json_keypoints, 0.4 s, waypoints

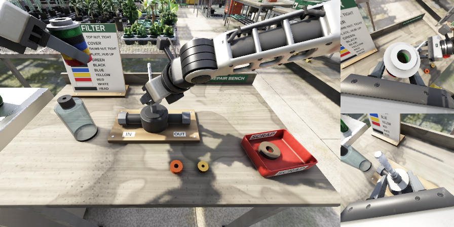R 469 54 138, 50 50 -71, 71 -70 0, 55. L 449 212 270, 50 -50 -71, -70 -71 0, 54. Base. Head 0 43. Camera 123 0 391, 73 0 -69, 0 -100 0
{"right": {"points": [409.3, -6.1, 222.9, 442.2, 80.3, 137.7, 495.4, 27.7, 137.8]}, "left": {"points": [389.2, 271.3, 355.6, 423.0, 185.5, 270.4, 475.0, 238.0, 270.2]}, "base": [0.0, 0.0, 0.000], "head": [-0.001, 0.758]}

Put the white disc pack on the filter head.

{"right": {"points": [409.0, -5.9, 178.9, 445.9, 77.0, 93.8, 491.7, 31.0, 93.7]}, "left": {"points": [388.6, 271.2, 355.5, 424.7, 187.9, 270.0, 472.3, 236.2, 269.9]}, "base": [0.0, -0.1, 0.000]}
